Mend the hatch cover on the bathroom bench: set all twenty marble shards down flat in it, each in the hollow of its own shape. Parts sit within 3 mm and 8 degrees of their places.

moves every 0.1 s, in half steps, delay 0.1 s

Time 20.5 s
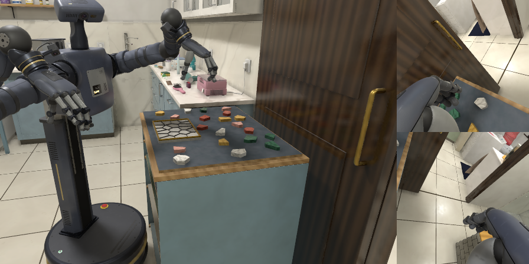C521 R416560421500600500596500473096t515488623i521606624m504606625r487607622l472604602e335566430 L500546500500600500404500527086t515512623i518395624m504428617r487421621l473410608e467528582

Li498500500m502517466r502526453l504540454
Lr501505473l502511463
Ll501500487
L500500502t500499500i500502500r500500496l501499494
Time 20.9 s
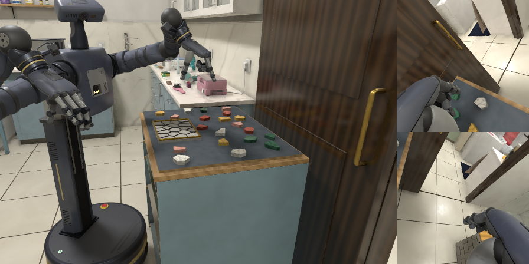C521 R416560421500600500596500473096t515488623i521606624m504606625r487607622l472604602e335566430 L500546500500600500404500527071t515512623i516395624m506457575r490460568l478462563e467528582

L505506516500502500500t500490501i500510501e507494522
L510516539500506500500t500488501i500512501r500500499l500499498e519498551
L516526565500508500500t500485501i500515501e530514576
L521534583500508500500t499487500i499514500e533532592
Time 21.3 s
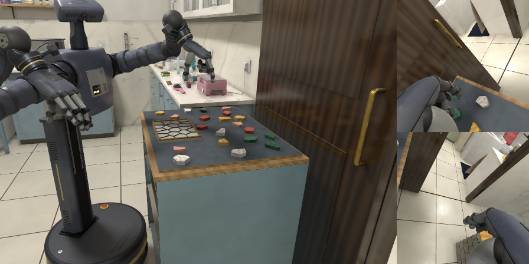C521 R416560420500600500596500473096t515488623i521606624m504606625r487607622l472604602e335565430 L502549508500600500405500531053t515500624i516408625m506457575r490460566l479461560e471529591

L524540594500508500500t499487500i499513500e528536600
L526540598500508500500t500487500i500511500
L526542600500508500500m500500499l500500499
L526540602500508500500t500501500i500501500l500499500
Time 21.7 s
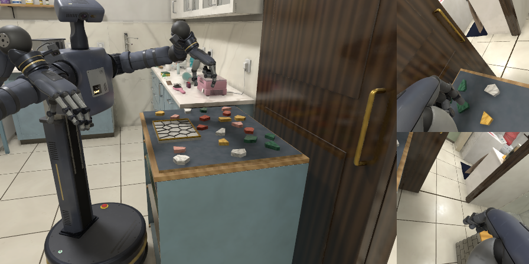C521 R416560421500600500596500473096t515488623i521606624m504606625r487607622l472604602e335566430 L507556525501600500407501535032t515487624i515421625m506457575r490460566l479461560e475535607

L526542602500508502500t500498500i500501500l501500500
L526542600500508502500t501489499i501513498m500500499r500500499l500500499
L524542600500508500500t501500500i500501500r500500499l500501500
L524542600500508500500t500499500m500500501r500500501
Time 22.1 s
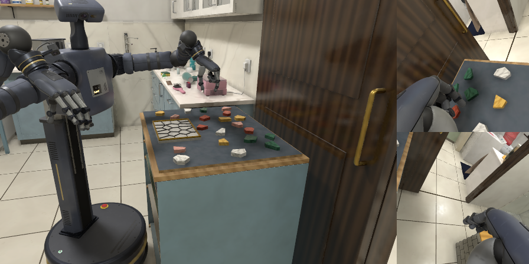C521 R416560421500600500596500473096t515488623i521606624m504606625r487607622l472604602e335566430 L513565547500600499409501541022t515480624i516429625m506457573r490460565l479461559e475544629

L526542600500508500500t499504500r500500501l500500501
L526542600500508500500
L526542600500508500500
L526540600500508500500
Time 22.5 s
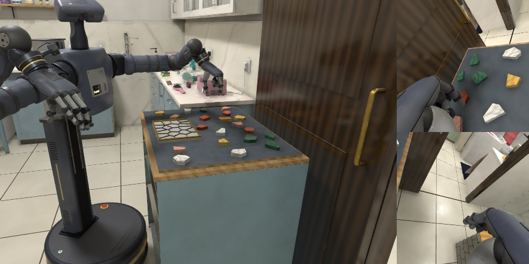C521 R416560421500600500596500473096t515488623i521606624m504606625r487607622l472604602e335566430 L519576571501600499412501547028t515483624i515423625m506457575r490460566l478461560e467553653

L526540600500508500500
L524542602500508500500
L524542602500508500500e450510561
L526542600500508500500e453504553
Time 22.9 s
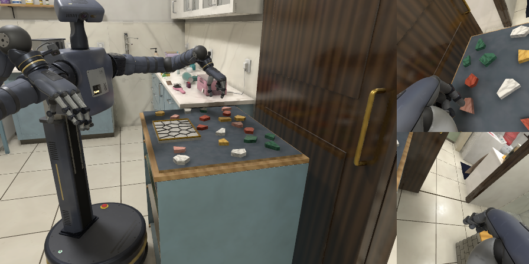C521 R416560421500600500596500473096t515488623i521606624m504606625r487607622l472604602e335566430 L524583589501600499415501552028t515483624i515423625m506457575r490460566l478461560e460556664

L526542600500508498500
L526542600500508500500
L526542600500508500500
L526542600500510500500
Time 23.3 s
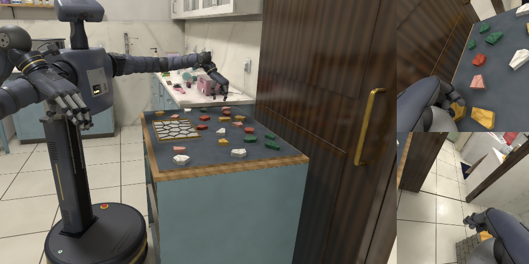C521 R416560421500600500596500473096t515488623i521606624m504606625r487607622l472604602e335566430 L530592611501600499418501557028t515483624i515423625m506457575r490460566l478461560e450558674

L526542600500510498500
L526540600500508498500
L524540600500508500500
L526536600500508500500
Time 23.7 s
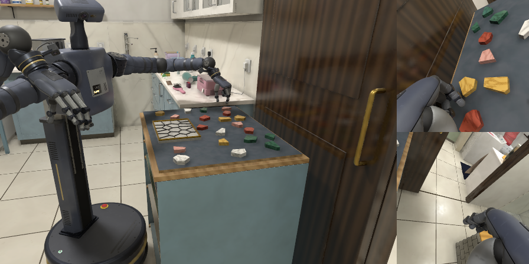C521 R416560421500600500596500473096t515488623i521606624m504606625r487607622l472604602e335566430 L536601632501600499422502562028t515483624i515423625m506457575r490460566l478461560e445559679

L525530592500508500500
L521526581500508498500
L516526565500508498500e513504491
L511530547500508500500
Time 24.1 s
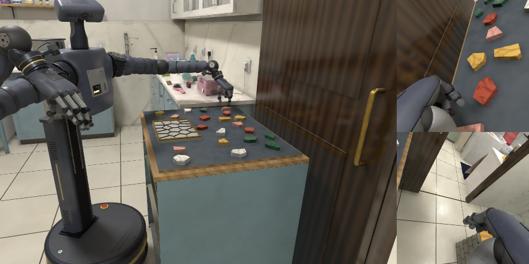C521 R416560421500600500596500473096t515488623i521606624m504606625r487607622l472604602e335566430 L541608651502600498425503567028t515483624i515423625m506457575r490460566l478461560e445562678

L507520524502506500500
L502510508
hold
hold
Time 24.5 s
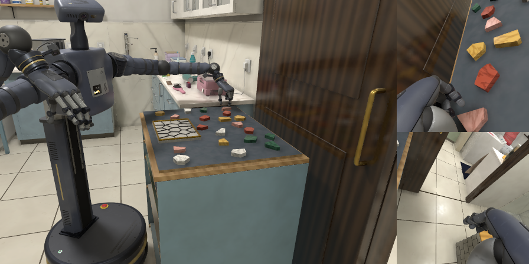C521 R416560421500600500596500473096t515488623i521606624m504606625r487607622l472604602e335566430 L542611655501600498428502569028t515483624i515423625m506457575r490460566l478461560e447563676

L500518498t500498500i500501500
L502536498t500495500i500505500
L502534498
L500518498t500496500i500505500
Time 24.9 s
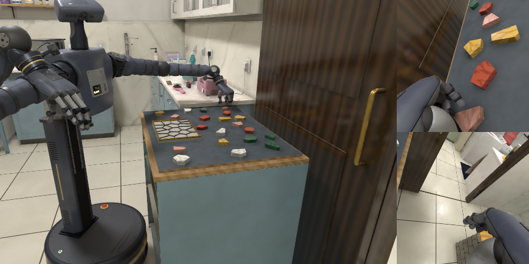C521 R416560421500600500596500473096t515488623i521606624m504606625r487607622l472604602e335566430 L542617655501600498428502569023t515480624i515427625m506457575r490460566l478461560e448564675

L498506500t500496500i500505500
Li500505500
Lt500497500i500505500
Lt500496500i500505500
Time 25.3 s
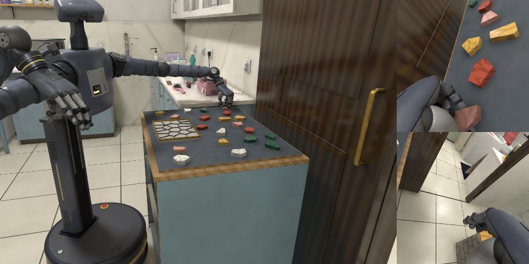C521 R416560421500600500596500473096t515488623i521606624m504606625r487607622l472604602e335566430 L542617655501600498428502569018t515477624i515431626m506457575r490460566l478461560e448565675

Lt500499500i500501500
Lt500495499i500505499m500500498r500500499l501500499
Lt501494499i501506498m500500497r500500497l501500497
L500496500t501493499i501508498m500500497
L500474498500498500500m500500497r500500497l501500497
L496450492500492500500t500492499m500500497r500500497l501500497
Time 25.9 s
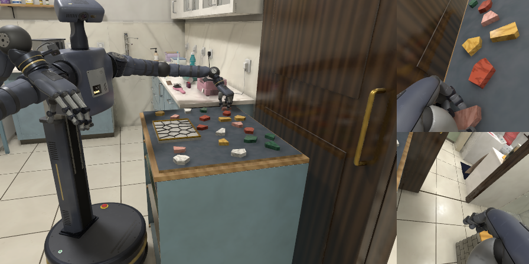C521 R416560421500600500596500473096t515488623i521606624m504606625r487607622l472604602e335566430 L542617655501600499428502569016t515476624i516433625m506457572r490460563l479461557e448565675

L487444475500482500500t500492498m500500497
L477452455500474498500t500491498i500508498m500500497r500500497l500500498
L466464434500470500500t501490498i501509498m500500497r500500497l500499498
L459476421498468500500t501490498i501511498m500500497l500499498
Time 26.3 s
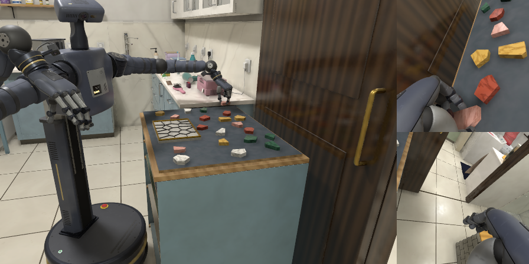C521 R416560421500600500596500473096t515488623i521606624m504606625r487607622l472604602e335566430 L538605646502600499417502555015t515475624i515433625m506457567r490460560l479461554e441560681

L457488411498468500500t501488497i501512497m500500497r500499498l500499498
L453496407498468500500i501512497m500500497r500499498
L454498405498468502500m500499498l500499499e504494498
L454500405500468502500m500499498r500499499l500499499
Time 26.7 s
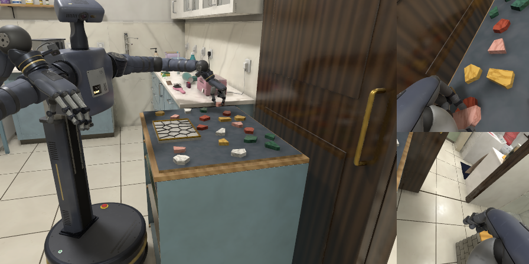C521 R416560421500600500596500473096t515488623i521606624m504606625r487607622l472604602e335566430 L529604630503600499407503537015t515475624i515433625m506456564r490460558l479460552e438558683

L454500405500468500500
L452500405500468500500
L454500405498468502500m500499500r499499499l500499499
L454498405498468502500
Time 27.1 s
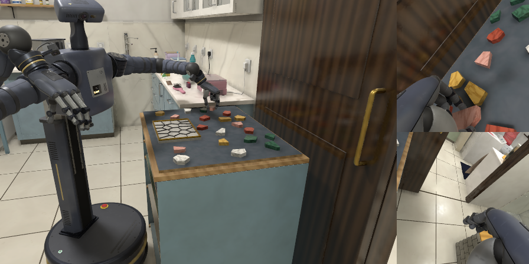C521 R416560421500600500596500473096t515488623i521606624m504606625r487607622l472604602e335566430 L519604610503600500401503515015t515475624i515433625m506456563r490459557l478459551e443560680

L453498407500468500500
L454500405500468500500r500498499
L454500405500468500500e567520416
L453500407500468502500
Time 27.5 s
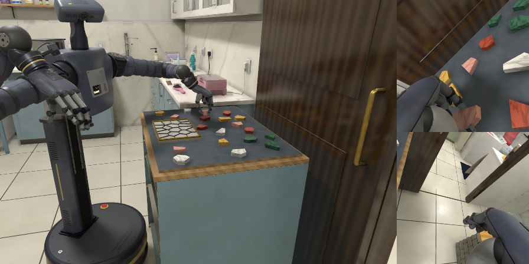C521 R416560421500600500596500473096t515488623i521606624m504606625r487607622l472604602e335566430 L509604590503600500400503492015t515475624i515433625m506455563r490457556l478458551e456565667

L453500407500470502500
L453502407500470502500e555514387
L457508415502468500500e549492391
L462514428502468500500e538482400
